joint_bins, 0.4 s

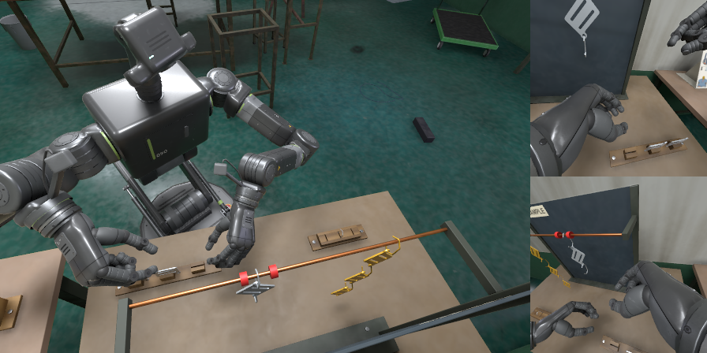R joints 118 74 -61 130 82 -79 104, 473 -224 324, 34 62 -71, 87 -49 0, 10, tips 15 29 124, 16 64 125, 7 44 74, -10 40 66, -21 39 59. L joints 80 20 -55 112 60 -64 72, 481 -119 184, -24 -68 -69, -92 39 -6, 20, tips 15 -29 124, 21 -64 126, 4 -65 126, -13 -64 122, -28 -66 110. Torso joints 127. Base. Camera 712 -201 778, -42 44 -80, 69 72 4

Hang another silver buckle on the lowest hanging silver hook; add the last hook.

128 128 128 128 128 128 128 28 128 128 128 128 128 128 128 128 128 128 128 128 128 128 128 133 101 94 131 102 102 135 55 128 128 128 128 128 128 128 128 128 128 128 128 128 128 128 128 128 128 128
